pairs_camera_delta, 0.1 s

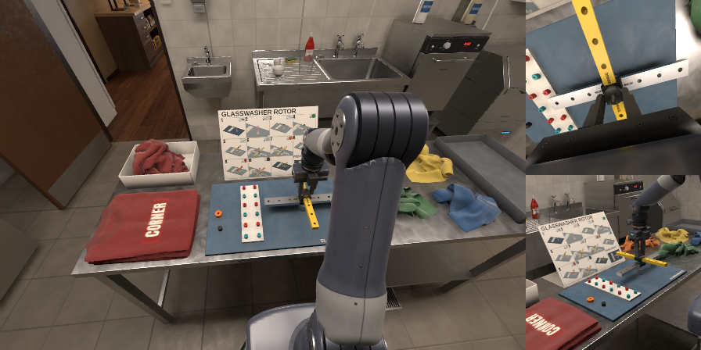R 155 58 780, 0 70 71, 100 -7 7, 33. Base. Head -6 45. Camera 706, 0 -71 -71

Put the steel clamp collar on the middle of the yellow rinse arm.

position x=+0 y=+2 z=+2 grip=-32 | base forward=+0 left=+0 turn_left=+0.0
